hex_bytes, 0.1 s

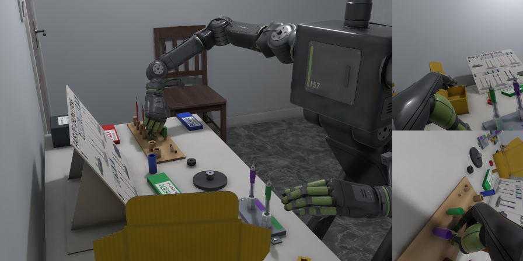R -163 574 1292, -36 93 5, 38 19 -91, 1, tips 15 35 125, 16 57 125, 6 44 68, -10 41 61, -21 39 56. L 219 478 698, -72 61 32, 69 66 30, 96, tips 15 12 123, 21 -106 124, 4 -106 125, -13 -107 122, -28 -104 102. Base. Camera 600, 0 40 92, 100 1 0

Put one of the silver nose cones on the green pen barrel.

7F77FD7DE800800800FFF800800800800800800800800800800800800800800800800800800800800800000800800800800800800800800800800800800800800800800800800
